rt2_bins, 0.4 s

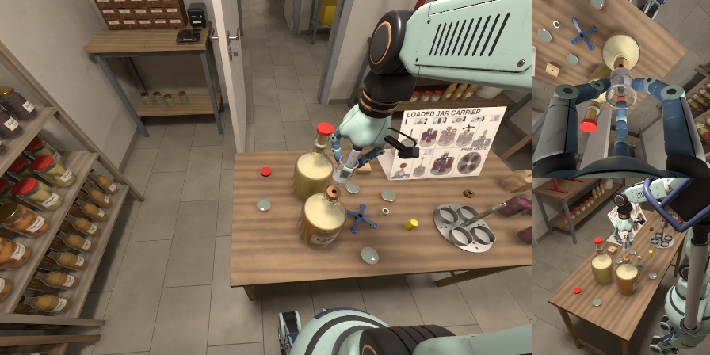R 346 -3 400, -1 1 -100, 0 100 1, 35, tips 0 -26 146, 23 13 146, -22 13 145. Base. Camera 44 205 773, 59 -4 -81, -6 -100 0

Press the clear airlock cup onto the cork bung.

0 128 129 103 125 130 128 218 128 128 128 128 128 128 128 128 128 128 128 128
